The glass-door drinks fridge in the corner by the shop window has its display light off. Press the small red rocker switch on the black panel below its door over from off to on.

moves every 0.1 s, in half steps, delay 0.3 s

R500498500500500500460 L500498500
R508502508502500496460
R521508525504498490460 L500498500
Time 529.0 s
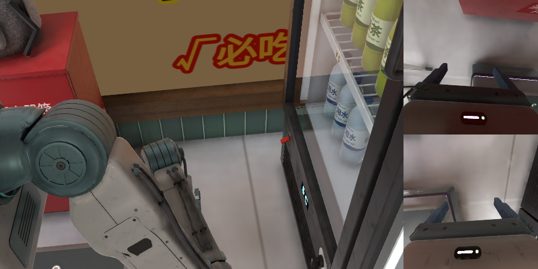C547 R471732403500600500600500507110e503693320 L329732414500600500600500507110e334711331

R540516548507496480500
R559524571509494470500
R573530592512494463460
R585536604514492459460
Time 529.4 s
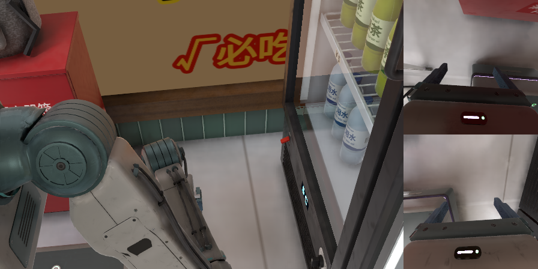C547 R473733406504600502600496508089e502694321 L329732414500600500600500507110e334711331

R592538613516492455460
R594538615518492453470
R596536617518492451500
R596536617518490451500
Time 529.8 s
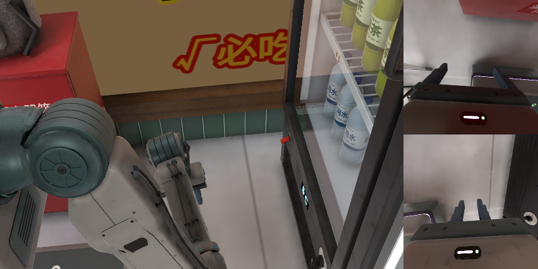C547 R486739421524597509596475510010e496700330 L329732414500600500600500507110e334711331

R596534617518490451500
R594534617518490451500
R592532619518490451500
R592532619516490453500
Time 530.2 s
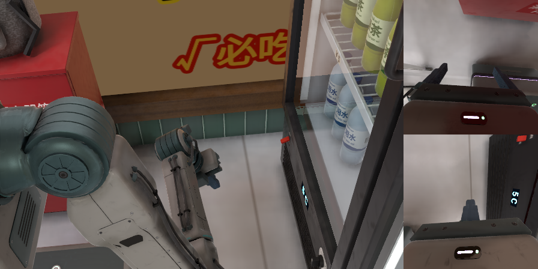C547 R501745439547586519586451511000e490704340 L329732414500600500600500507110e334711331

R590532619516490453500
R590532617518490453500
R586530614518490453500
R581528608516490455500
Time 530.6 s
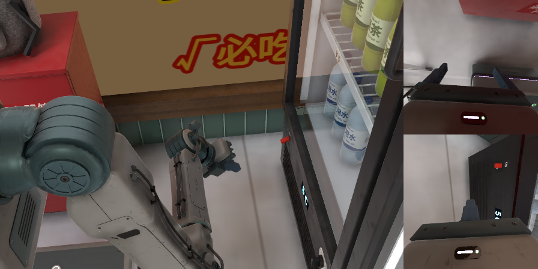C547 R516751458566570528570430509000e485706352 L329732414500600500600500507110e334711331

R569524596514492461500
R556520577512492469500
R539512554509494478500
hold
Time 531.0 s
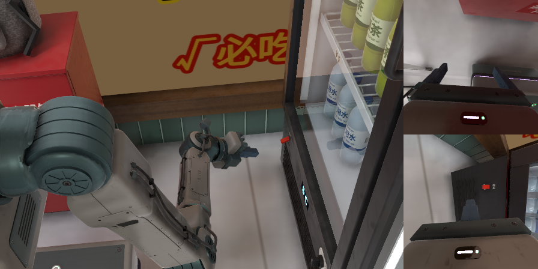C547 R529756475579549537550414505000e482706368 L329732414500600500600500507110e334711331

hold
R502498504
hold
hold
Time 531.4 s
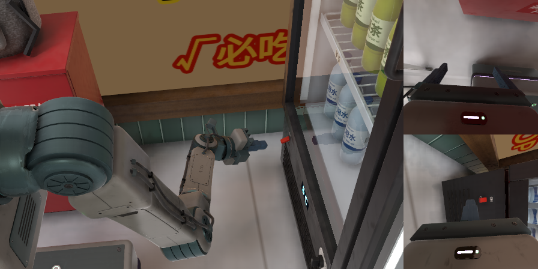C547 R534758482582540540542409503000e481705375 L329732414500600500600500507110e334711331

hold
hold
hold
R502494498
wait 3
R504496500
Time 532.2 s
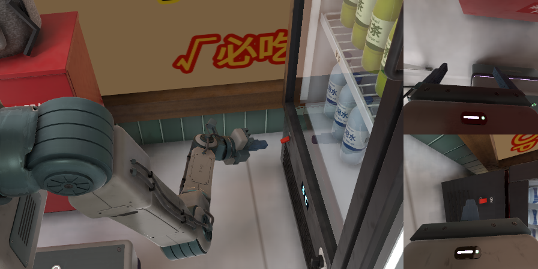C547 R534758482582540541542409503000e481704375 L329732414500600500600500507110e334711331

R522506499
R544514500
R560520503500502500500
R566520505
R556514509
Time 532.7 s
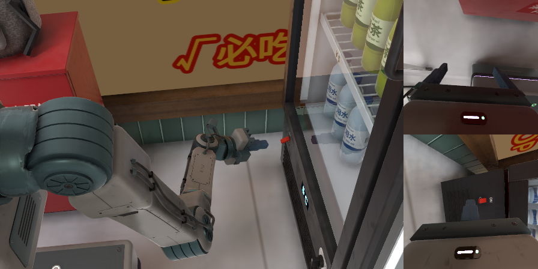C547 R536758482582540541542409503000e482704376 L329732414500600500600500507110e334711331

R546506510
R528494507
R512482505
R502472502
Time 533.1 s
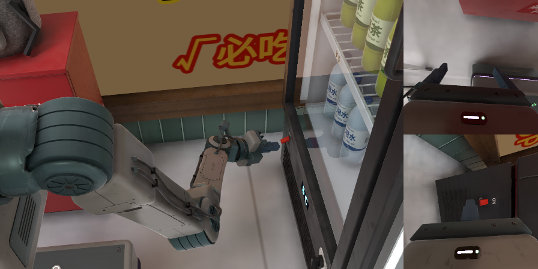C547 R546762483583540540542409503000e486701381 L329732414500600500600500507110e334711331

R496468500
R496464500
R496462500
R500470500
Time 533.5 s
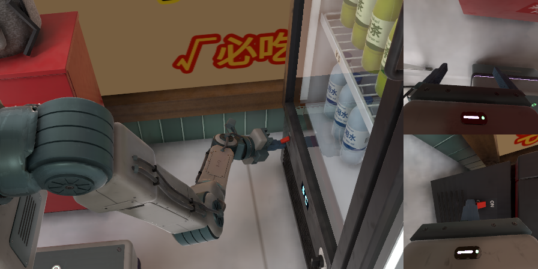C547 R548760484582540540543410503000e487701380 L329732414500600500600500507110e334711331

hold
hold
hold
hold
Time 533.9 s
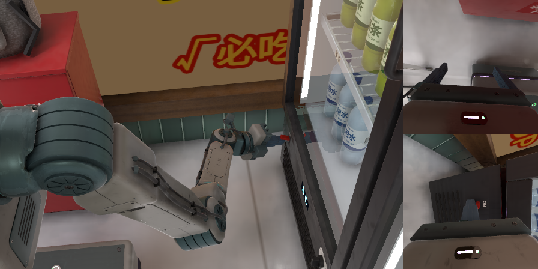C547 R547755484583540540542409503000e489701378 L329732414500600500600500507110e334711331

hold
hold
hold
R498496502
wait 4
R479486489
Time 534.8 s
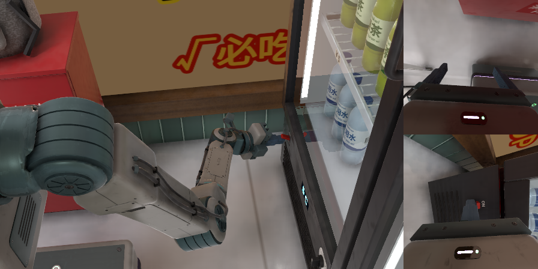C547 R547755484583540540542409503000e488701379 L329732414500600500600500507110e334711331

R457476478500500500540
R430464464500500500540
R414456458500500500540
R406452453500500500540
R408452455500500500540
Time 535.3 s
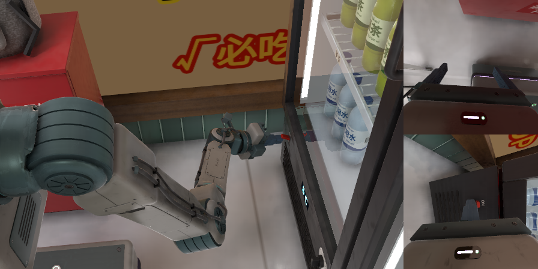C547 R543753482583540540542409503000e487703374 L329732414500600500600500507110e334711331

R424460462500500498540
R441470471502500498540
R465480482502500498540
R482488491500500500524
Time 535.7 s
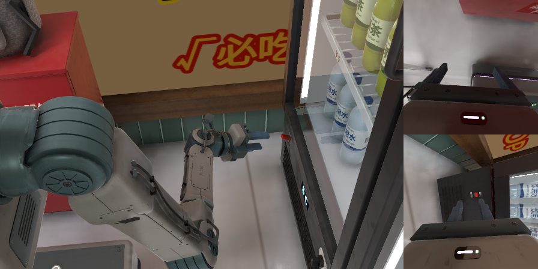C547 R529747475582540540543410503056e482707364 L329732414500600500600500507110e334711331

R494494496500500500500
hold
hold
R500496500
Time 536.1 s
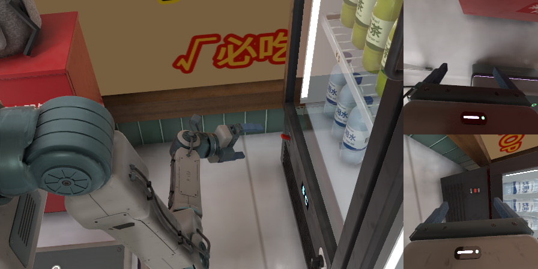C547 R523744473583540540542409503110e479708361 L329732414500600500600500507110e334711331

hold
hold
hold
hold
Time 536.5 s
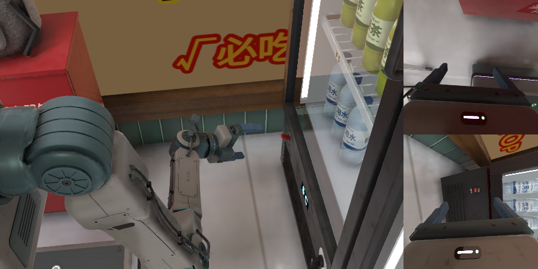C547 R523744472583540540542409503110e479708361 L329732414500600500600500507110e334711331

hold
hold
hold
hold
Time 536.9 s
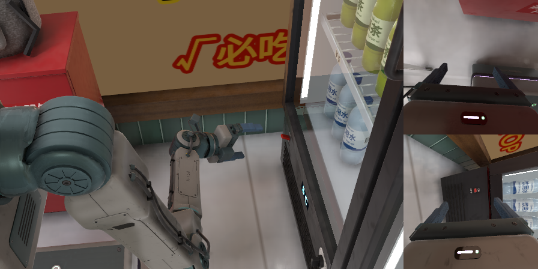C547 R523744472583540540542409503110e479708361 L329732414500600500600500507110e334711331

done
